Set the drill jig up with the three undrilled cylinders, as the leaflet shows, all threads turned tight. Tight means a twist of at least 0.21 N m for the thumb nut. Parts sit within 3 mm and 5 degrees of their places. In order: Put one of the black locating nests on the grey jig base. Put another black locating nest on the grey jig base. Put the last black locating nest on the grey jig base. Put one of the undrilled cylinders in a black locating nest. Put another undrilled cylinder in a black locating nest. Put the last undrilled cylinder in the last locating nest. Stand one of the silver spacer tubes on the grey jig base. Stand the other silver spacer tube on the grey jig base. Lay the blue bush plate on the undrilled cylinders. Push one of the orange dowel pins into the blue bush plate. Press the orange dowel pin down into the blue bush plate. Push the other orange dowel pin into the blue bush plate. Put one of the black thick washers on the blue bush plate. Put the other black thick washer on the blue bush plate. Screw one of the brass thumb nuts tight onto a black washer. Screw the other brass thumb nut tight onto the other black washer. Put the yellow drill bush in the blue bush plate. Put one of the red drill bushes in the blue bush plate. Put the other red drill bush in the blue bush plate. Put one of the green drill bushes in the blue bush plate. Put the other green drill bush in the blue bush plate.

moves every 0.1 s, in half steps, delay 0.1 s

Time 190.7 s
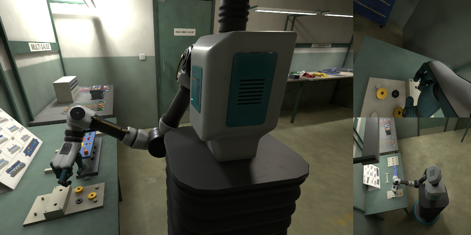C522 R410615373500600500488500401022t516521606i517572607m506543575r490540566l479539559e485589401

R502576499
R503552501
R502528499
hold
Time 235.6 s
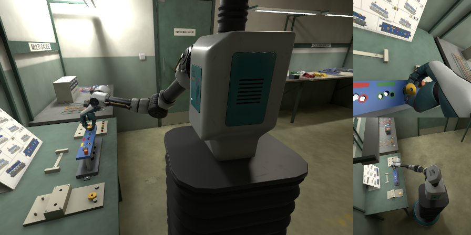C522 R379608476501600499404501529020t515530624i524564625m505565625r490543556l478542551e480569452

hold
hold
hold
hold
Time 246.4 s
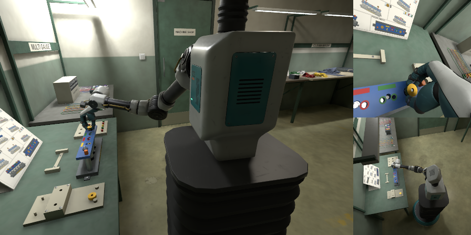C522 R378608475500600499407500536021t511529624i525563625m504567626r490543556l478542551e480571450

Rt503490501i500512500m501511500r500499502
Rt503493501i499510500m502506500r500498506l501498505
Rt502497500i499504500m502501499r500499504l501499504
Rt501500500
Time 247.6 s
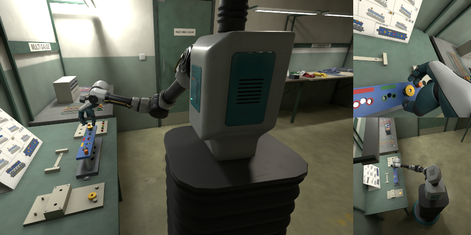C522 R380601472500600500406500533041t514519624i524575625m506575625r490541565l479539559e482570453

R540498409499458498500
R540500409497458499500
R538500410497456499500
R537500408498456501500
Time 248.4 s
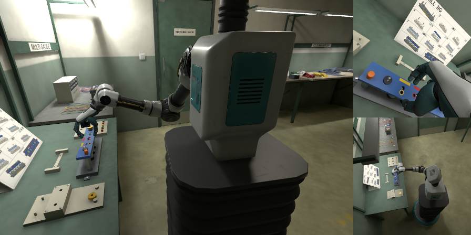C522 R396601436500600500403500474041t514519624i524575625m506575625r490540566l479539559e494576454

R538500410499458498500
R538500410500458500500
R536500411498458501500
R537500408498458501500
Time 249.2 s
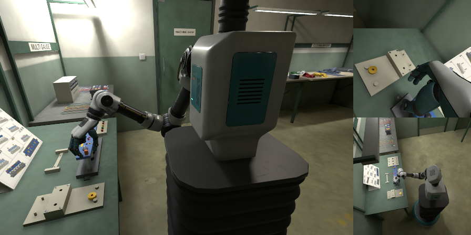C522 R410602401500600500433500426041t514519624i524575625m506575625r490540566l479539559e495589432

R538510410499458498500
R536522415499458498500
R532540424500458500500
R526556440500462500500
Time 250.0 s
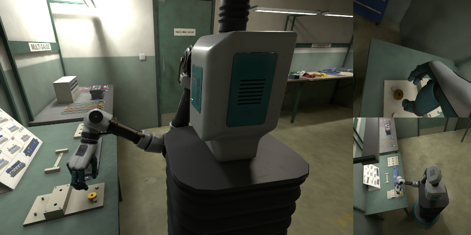C522 R421618376500600501477501403041t514519624i524575625m506575625r490540566l479539559e498594403

R502522499
R501506497
R501498497
hold
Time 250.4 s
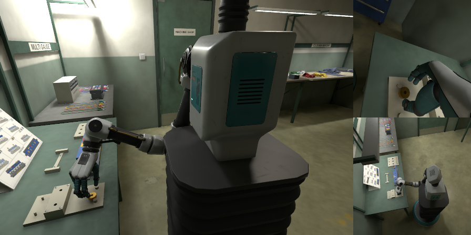C522 R421625376500600500479500402041t514519624i524575625m506575625r490540566l479539559e500595403

hold
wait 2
R500498500
hold
R500498500
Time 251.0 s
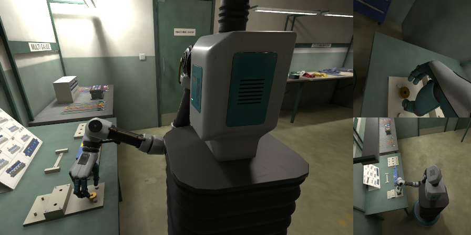C522 R421625376500600500478500402041t514519624i524575625m506575625r490540566l479539559e499595403

hold
hold
R501510497
R500522496
R500528496
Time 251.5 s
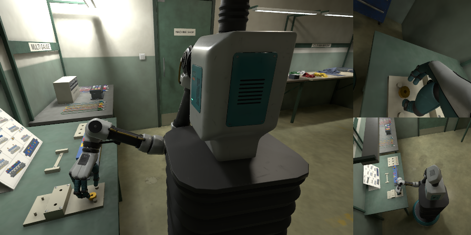C522 R421626376500600500478500402041t514519624i524575625m506575625r490540566l479539559e499595403

R499526498
R499520498
R502516499
hold
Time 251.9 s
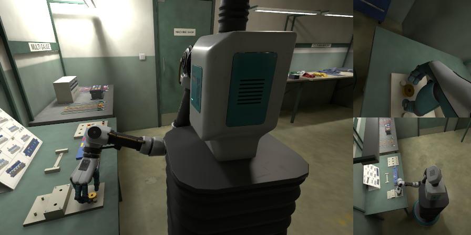C522 R421632376500600500478500402041t514519624i524575625m506575625r490540566l479539559e500595403

hold
hold
Rt501505500i500495500m500496500
hold
Rt500505500i500495500m500496500
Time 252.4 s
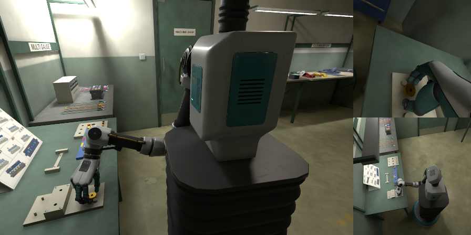C522 R421632376500600500478500402037t515521624i524572625m506573625r490540566l479539559e501595403

Rt500504500i500495500m500496500
Rt500504500i500495500m500496500
Rt500504500i500495500m500496500
Rt500504500i499500500m500496500
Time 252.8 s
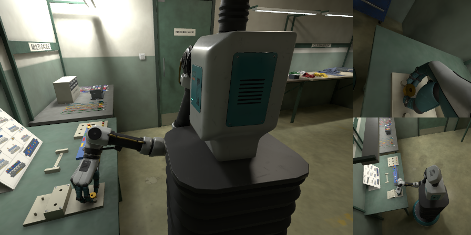C522 R421632376500600500478500402026t515526624i524567625m506568625r490540566l479539559e501595403

Rt500499500m500496501
Rt500501499i500498499m501500500
Rt501512497i500493499m500496498r500500499l500501499
Rt502524493i499489497m500492496r500500497l501500498
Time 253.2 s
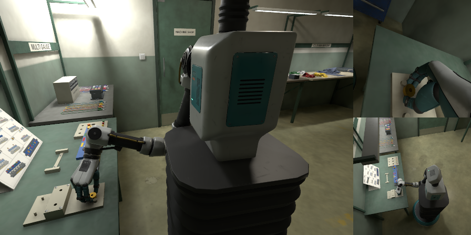C522 R421632376500600500478500402025t515526624i524566625m506566625r490540566l479539559e500595403

Rt503529490i498485496m499488495l501500497
R501494497t503527490i498485495m499487495r500500497l501500497
R501478497t502519494i498488496m500490496r500500497
R500454500t501518495i498489497r500500497l500500498
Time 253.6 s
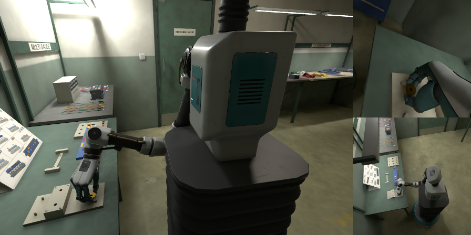C522 R421632376500600500478500402021t515530624i524565625m506566625r490540562l479539556e500595403

R494430514m500491496r500500497l500500498
R485416532t502519494r500500497l500501498
R470418557t503522492i498489496m499490496r500501497l500501498
R459428576t504525491i498488496m499489496l500501498
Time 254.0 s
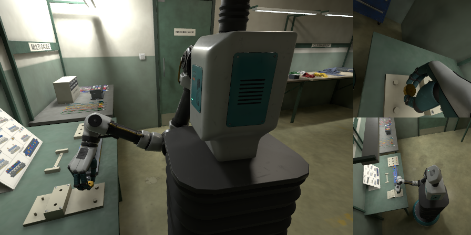C522 R419619380500600500478500402021t514529624i524564625m506565625r490540559l479540553e497594407

R454438587t504527490i498486495m500487495
R451442591r499501499l500501499
R452444593
R452446593m499487495r500501499l500501499
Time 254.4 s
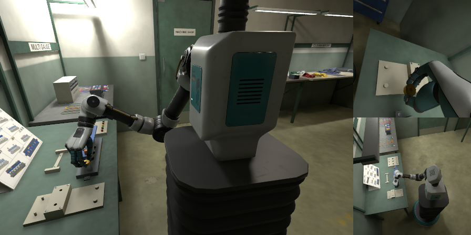C522 R409607398500600500478500402021t515529624i524564625m507565625r490541557l478541552e486587426

R452446593
R450450594
R455462589r500502499
R462484577
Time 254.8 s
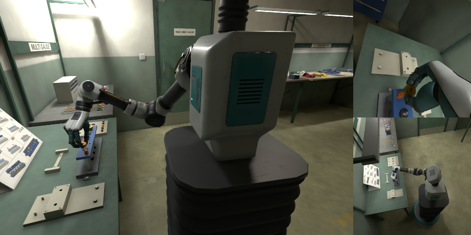C522 R399598416500600500478500402020t515529624i524564625m506565625r490542556l478542551e477575441

R477510549
R493530517
R502526499t504524491i498488496m499489495
Rt503519494i498490497m500491497
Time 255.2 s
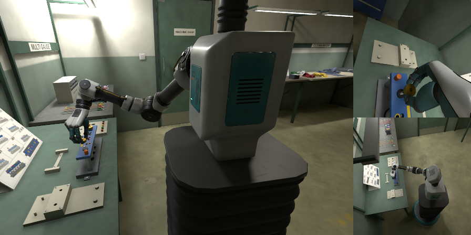C522 R395600425500600500478500402020t515529624i524564625m506565625r490543555l478542551e473570444

hold
hold
hold
hold
R504502498
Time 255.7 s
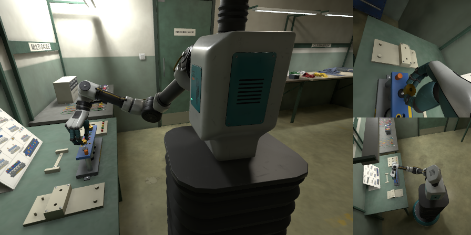C522 R395601425500600500478500402021t515529624i524564625m507566625r490543555l478542551e474571444

R504506498
R504508498
R504506498
R504506498
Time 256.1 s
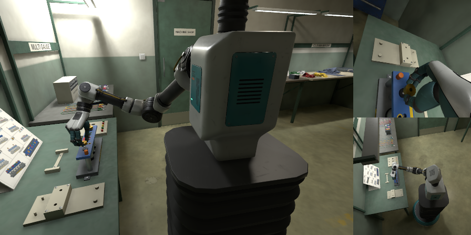C522 R395603425500600500478500402021t515529624i524564625m507566625r490543555l478542551e474571444

R504506498
R502506499
R502508499
R502508499
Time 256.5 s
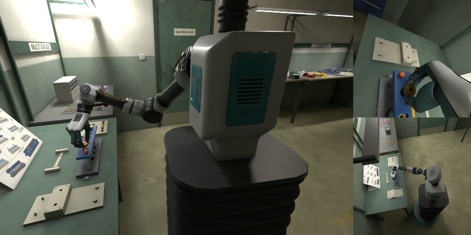C522 R395605425500600500478500402021t515529624i524564625m507566625r490543555l478542551e474572443

R504506498
R504502498
Rt503520494i498489497m499490496
Rt504523492i498488496m499489495
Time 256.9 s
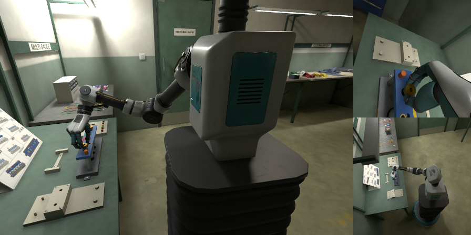C522 R395606425500600500478500402021t515529624i524564625m507565625r490543555l478542551e475572443

R502496499t504526491i498486496m499488495
Rt504527490i498486495m500488495
hold
hold
hold
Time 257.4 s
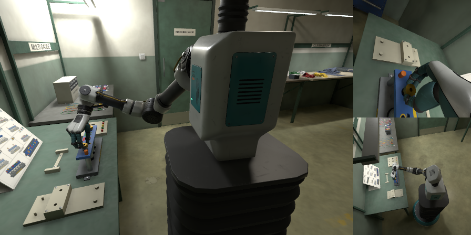C522 R395606425500600500478500402020t516529624i524564625m506565625r490543555l478542551e475572443

hold
R502498499500542500500t503522492i498488496m499490496
R504498498502586499500t502516495i499491497m499492497
R504496498501612502500
R504496498501610502500t502518495i498490497
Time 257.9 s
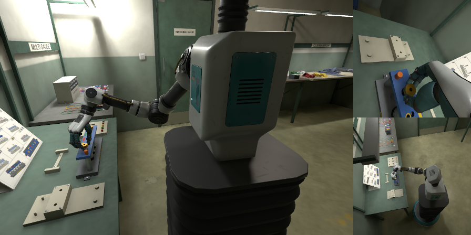C522 R395606425501600501454501411021t516529624i524564625m506565625r490543555l478542551e481574446

R501496497499572503500t503519494i498489497m500490497
R501496497501534502500t503520494m500490496
Rt503516495i498490497m500492497
Rt502513497i498492498m500494498
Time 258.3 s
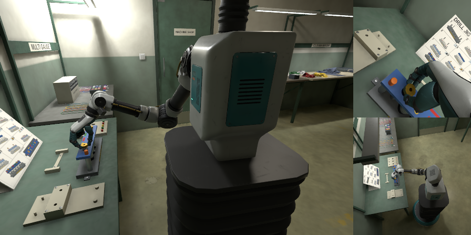C522 R395606425500600500416500446021t516529624i524564625m506565625r490543555l478542551e490580446

hold
R499496498500500500500t501507498i500496499m500497499
R493498495t500501500i501500500m500499500
R491498482500494500500t500498500i500502500m500502500
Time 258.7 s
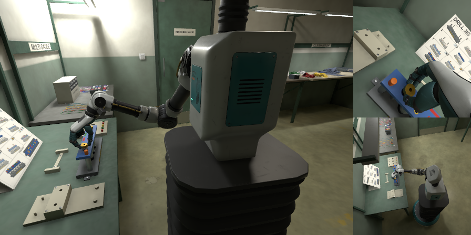C522 R395606425500600500416500446023t516527625i524565625m506565625r490543555l478542551e490580446

R493498463500482500500t500498500i500505500m500505500
R489498450500472500500t500497499i500507500m500507500r500499502l500499501
R477498449500470500500t500499499r500496504l501497503
R463496465500468500500r500499505l501498505
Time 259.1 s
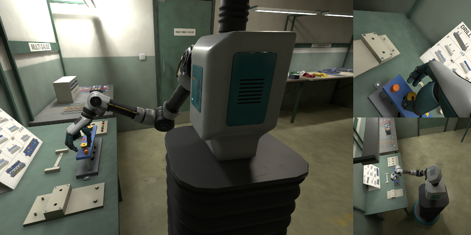C522 R393606419500600501423501436040t516516625i524570625m506571625r490542557l478541551e487581440

R455496491500468500500t498508499r500499503
R465496519500468500500t494508498r499501505l500500502
R490498543501468502500t489505499l500500503
R519500544500472500500t491500500
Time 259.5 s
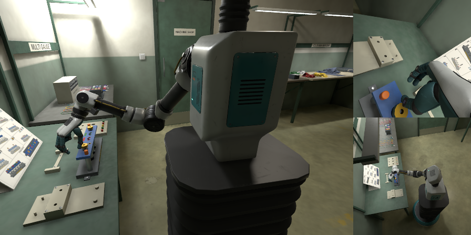C522 R386606417501600501438501422031t519526623i524572625m506572625r490541563l478539556e476578435

R540500532500476500500t494496501r500500502
R547498506500484500500t498493501l501500502
R547496486t502492502r500499501
R535498467t505493502
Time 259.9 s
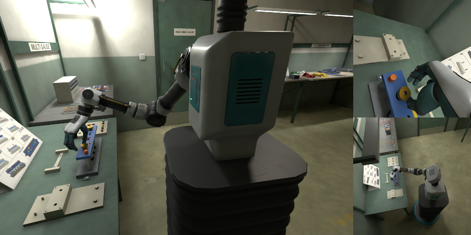C522 R392607423500600501449501414034t506523623i524572625m506572625r490541565l479539559e479576442

R518498455t509498501r500499501
R492498453t510503500
R466498459t508508500
R453496481t503511499
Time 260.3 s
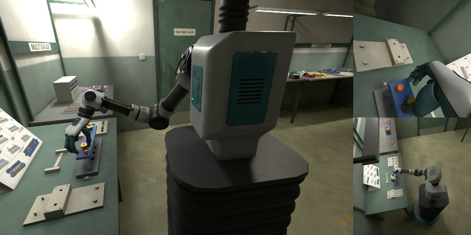C522 R394607416500600501449501414046t518511625i524572625m506572625r490540566l479539560e481579440

R455496513t497512499
R473498540t493508499
R500500551t491502500
R525500541t492497501
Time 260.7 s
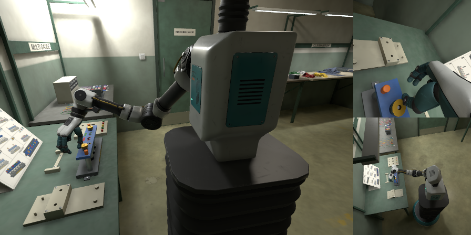C522 R387606417500600501449501414029t521528623i524572625m506572625r490540566l479539560e474576435

R542500522t494491502
R547500497t499488502
R544500476t504488502
R527498460t509493502
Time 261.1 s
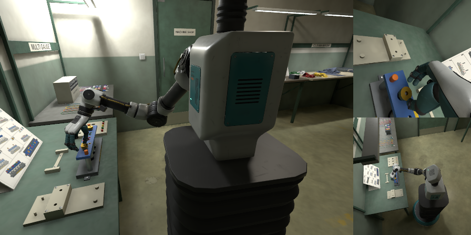C522 R393607423500600501449501414036t505521624i524572625m506572625r490540566l479539560e480576443

R505496451t511499501
R479498457t509504500
R456498470t505508499
R452498497t500510499
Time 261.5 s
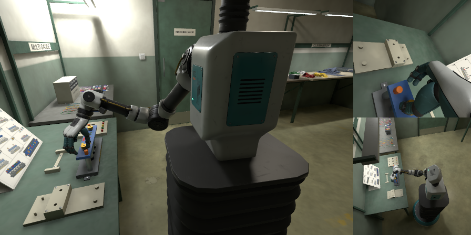C522 R393607415500600501449501414045t521512625i524572625m506572625r490540566l479539560e480579438

R463496529t495510499
R488498548t492505500
R513500549t490499500
R536500532t491493501
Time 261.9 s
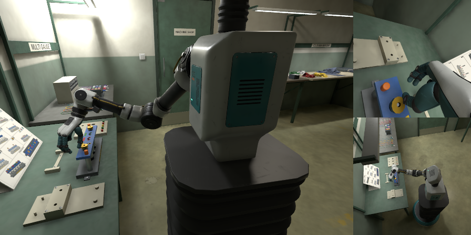C522 R387607419500600501449501414025t519532622i524572625m506572625r490540566l479539560e474576436

R546500513t495487502
R546500489t501485503
R538500468t507487503
R517498454t510495502
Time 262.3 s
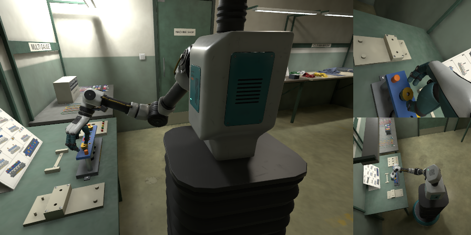C522 R393607423500600501449501414036t505521623i524572625m506572625r490540566l479539560e480576443

R493498450t509501501
R470498461t507506500
R451498486t503509500
R454498516t499511499
